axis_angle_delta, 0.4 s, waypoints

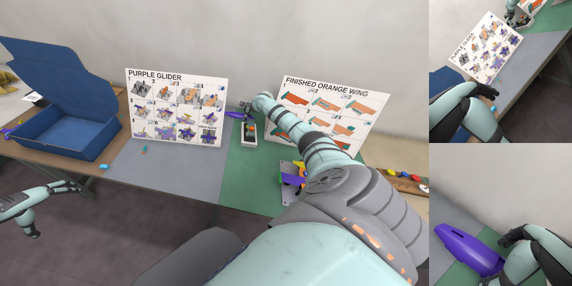R 557 -584 823, 20 15 -97, 66 -75 2, 64, tips 13 2 104, 18 76 105, 3 82 105. L 400 190 967, 0 0 -100, -64 77 0, 81, tips 13 14 101, 18 -93 102, 3 -94 103. Base. Head -34 46. Camera 114 -46 1382, 50 -39 -78, -55 -83 6

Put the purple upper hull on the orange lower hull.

right position: 3.6 3.5 0.3; rotation: -0.53 0.84 0.14 14.8; gripper: 6.1; thumb: 0.0 0.0 0.0; index: 0.0 0.0 0.0; middle: 0.0 -0.6 0.0
left position: 0.0 0.0 0.0; thumb: 0.0 0.1 0.0; index: 0.0 -0.1 0.0; middle: 0.0 0.0 0.0
base: 0.0 0.0 0.0
